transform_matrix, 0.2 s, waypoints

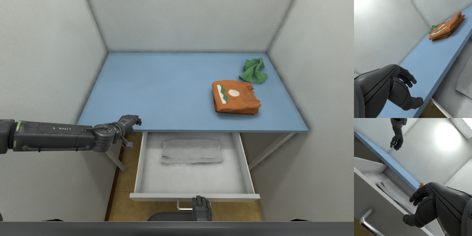R 196 -69 817, 50 0 -86, 86 0 50, 30, tips 13 18 105, 18 61 105, 3 61 105, -11 61 102, -23 63 92. L 486 180 912, 24 -9 -97, -91 33 -26, 33, tips 13 -16 105, 18 -62 105, 3 -62 105, -11 -62 102, -24 -63 92. Base. Head 0 54. Camera 123 3 1499, 58 0 -81, 0 -100 0
right matrix: -0.002 0.865 0.502 0.196 1.000 0.003 -0.002 -0.069 -0.003 0.502 -0.865 0.817; gripper: 0.030; thumb: 0.013 0.018 0.105; index: 0.018 0.061 0.105; middle: 0.003 0.061 0.105; ring: -0.011 0.061 0.102; little: -0.023 0.063 0.092
left matrix: -0.339 -0.910 0.241 0.486 -0.941 0.326 -0.092 0.180 0.005 -0.258 -0.966 0.912; gripper: 0.033; thumb: 0.013 -0.016 0.105; index: 0.018 -0.062 0.105; middle: 0.003 -0.062 0.105; ring: -0.011 -0.062 0.102; little: -0.024 -0.063 0.092
base: 0.000 0.000 0.000
head: 0.000 0.951

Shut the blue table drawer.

right matrix: -0.002 0.864 0.503 0.196 1.000 0.003 -0.001 -0.070 -0.002 0.503 -0.864 0.814; thumb: 0.012 0.017 0.105; ring: -0.011 0.062 0.102
left matrix: -0.339 -0.909 0.241 0.487 -0.941 0.327 -0.090 0.179 0.003 -0.258 -0.966 0.912; thumb: 0.013 -0.016 0.104; little: -0.023 -0.063 0.092
